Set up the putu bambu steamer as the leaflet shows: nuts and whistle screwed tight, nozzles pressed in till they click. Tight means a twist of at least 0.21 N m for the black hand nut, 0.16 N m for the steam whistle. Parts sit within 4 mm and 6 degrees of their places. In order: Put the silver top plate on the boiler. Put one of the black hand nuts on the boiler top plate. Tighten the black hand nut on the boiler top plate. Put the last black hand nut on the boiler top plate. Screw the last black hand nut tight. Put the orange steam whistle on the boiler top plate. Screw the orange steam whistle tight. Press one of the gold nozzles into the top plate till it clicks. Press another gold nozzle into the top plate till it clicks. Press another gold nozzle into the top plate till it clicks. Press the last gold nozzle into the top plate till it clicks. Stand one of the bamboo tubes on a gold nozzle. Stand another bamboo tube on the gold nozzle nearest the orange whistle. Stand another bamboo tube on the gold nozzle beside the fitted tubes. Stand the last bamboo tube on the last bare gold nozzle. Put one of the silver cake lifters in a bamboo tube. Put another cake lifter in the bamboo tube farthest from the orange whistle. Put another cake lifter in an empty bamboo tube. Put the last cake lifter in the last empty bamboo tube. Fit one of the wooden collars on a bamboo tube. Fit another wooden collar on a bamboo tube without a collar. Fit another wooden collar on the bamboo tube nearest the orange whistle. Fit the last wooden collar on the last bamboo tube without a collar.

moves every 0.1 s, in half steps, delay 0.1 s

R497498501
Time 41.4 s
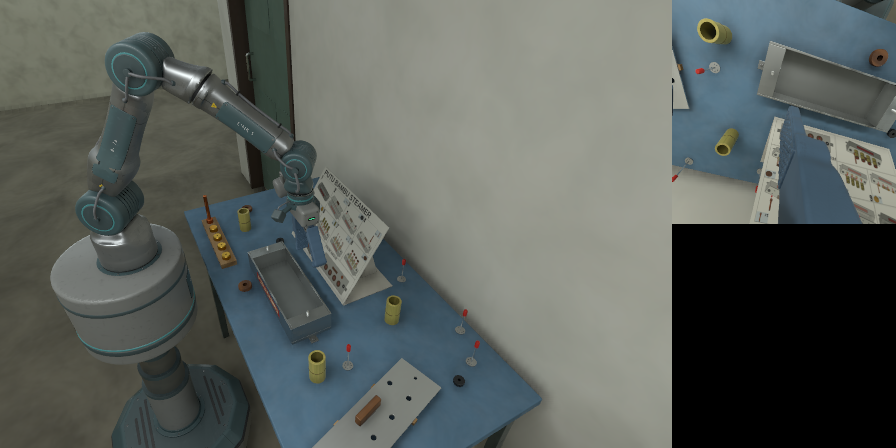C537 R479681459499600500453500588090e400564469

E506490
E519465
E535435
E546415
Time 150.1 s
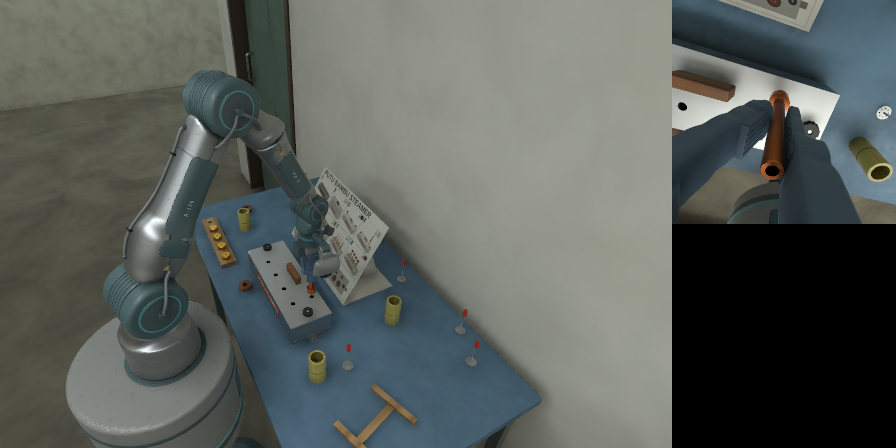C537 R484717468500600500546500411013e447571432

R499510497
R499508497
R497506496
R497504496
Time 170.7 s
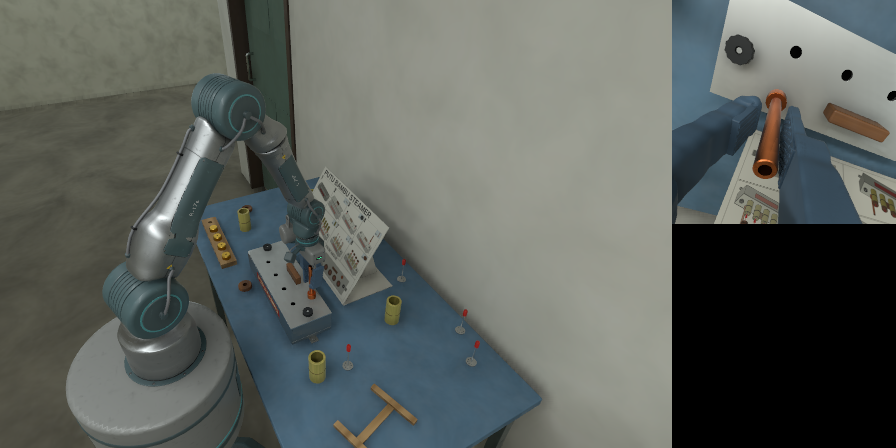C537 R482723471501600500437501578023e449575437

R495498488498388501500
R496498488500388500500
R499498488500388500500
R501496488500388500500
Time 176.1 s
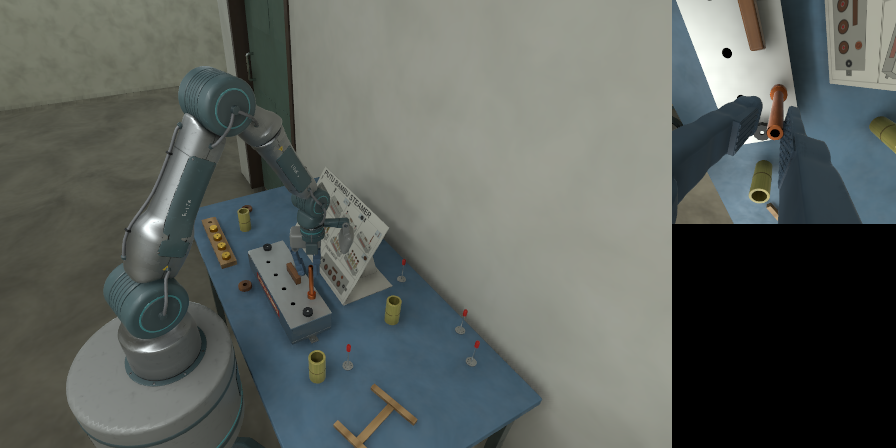C537 R485710469500600500600500500023e444569430

R488454506
R476476516500496502500
R458492532500494502500
R441496547500492500500
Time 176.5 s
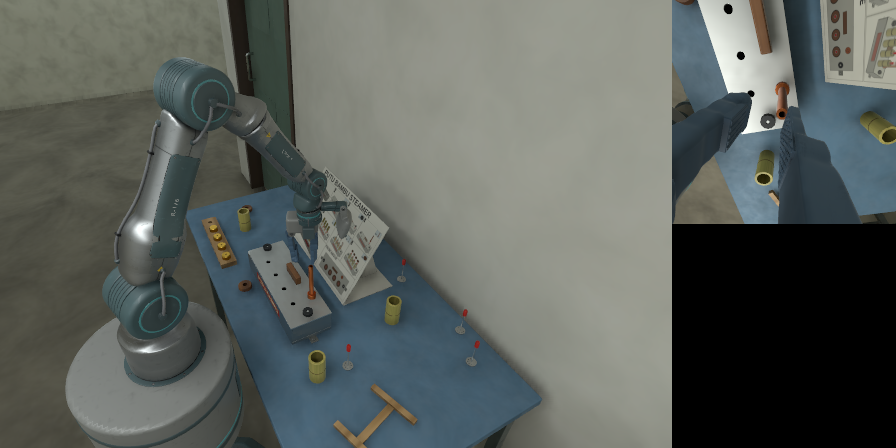C537 R483700471500600500600500502043e438565425

R424498556500490500500
R415500562500488500500
R412504564500488502500
R412510567502488502500
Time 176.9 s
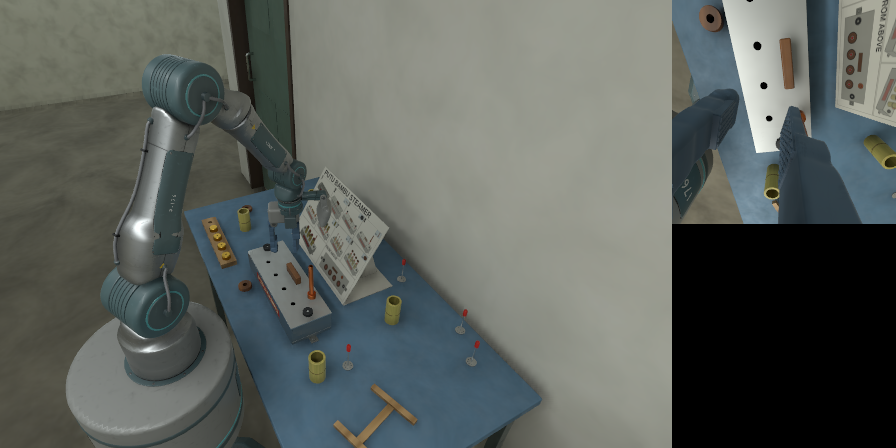C537 R468700483501600499600499509044e432564430

R416520565502488502500
R419532562502488502500
R420544558502488502500
R423550557502490500500
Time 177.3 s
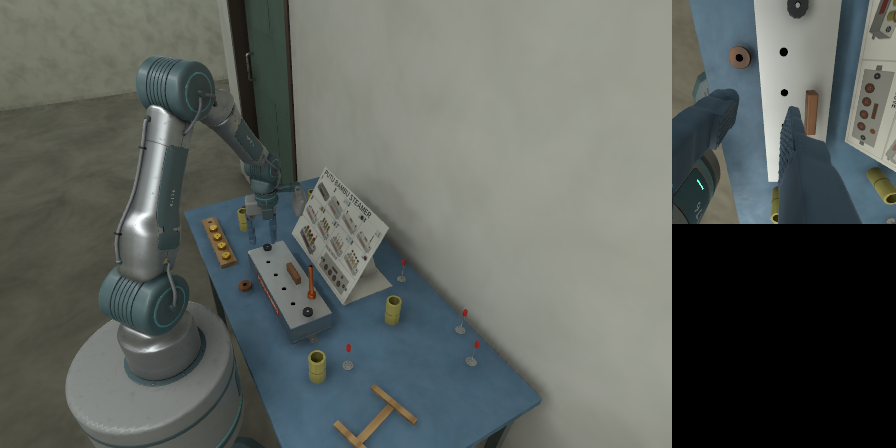C537 R450705497501600499598500518044e426568440

R423552558502490500500
R424552557502490502500
R425554556501488502500
R425554557502488500500
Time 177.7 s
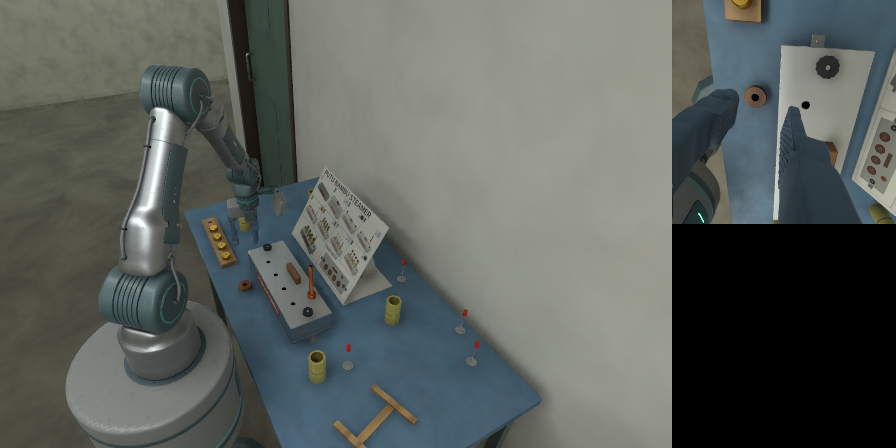C537 R434716510501600499597500525044e420575454

R423554559504490501500
R424552558504490501500
R430550553502490501500
R440546545502492501500
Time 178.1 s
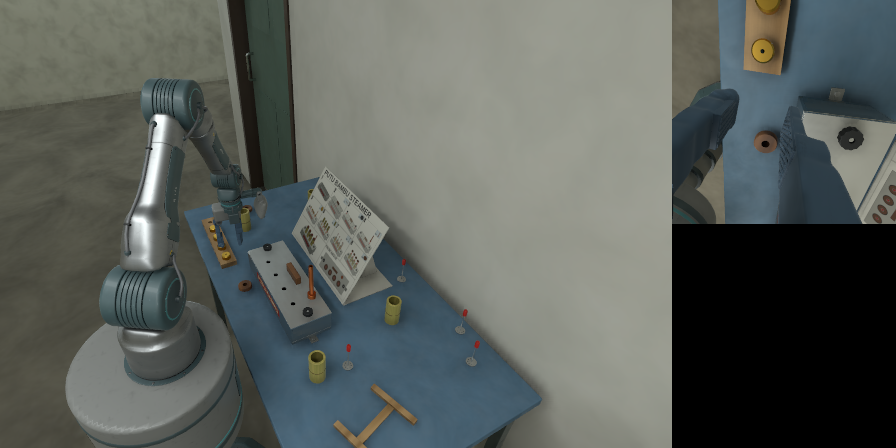C537 R418728522501600499594500533044e412586466

R459534532501494503500
R473520520501496503500
R488508508
hold
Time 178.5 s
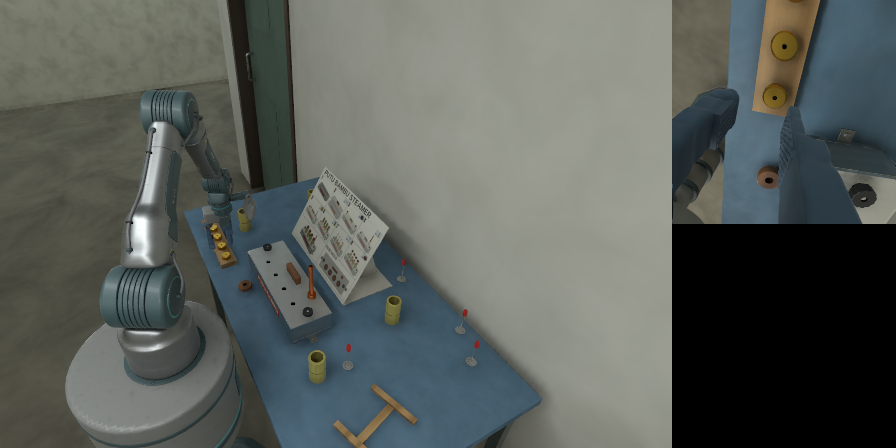C537 R408736530500600499593500537044e407594473

hold
hold
R499498497
R501498498
R503498499
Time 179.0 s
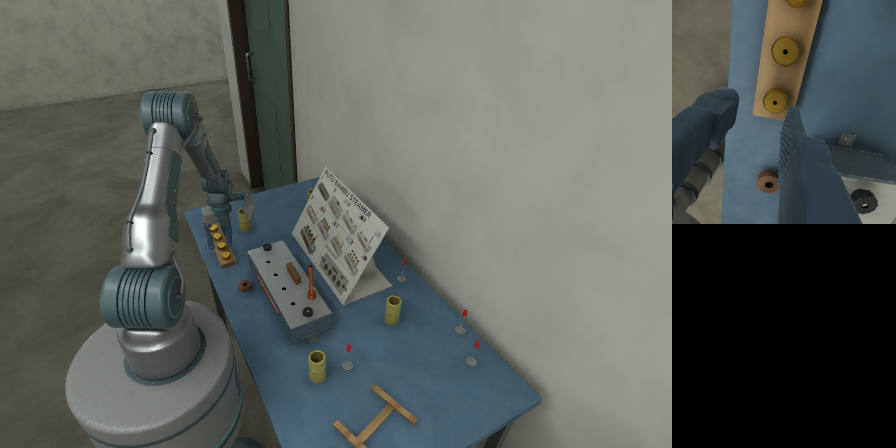C537 R407736531500600500593500537044e407594474

R504502500
R509508499
R509518499
R504532500
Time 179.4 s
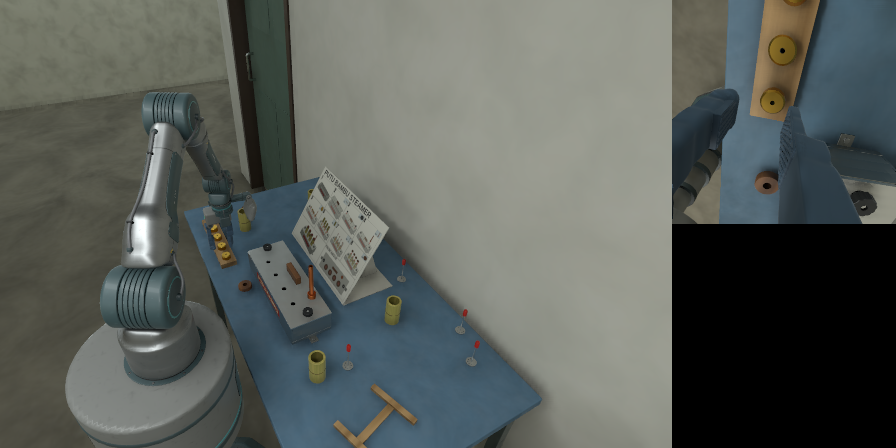C537 R409737531500600499593500537044e408595474

R500540500
R499542497
R499534497503500499500
R499522497
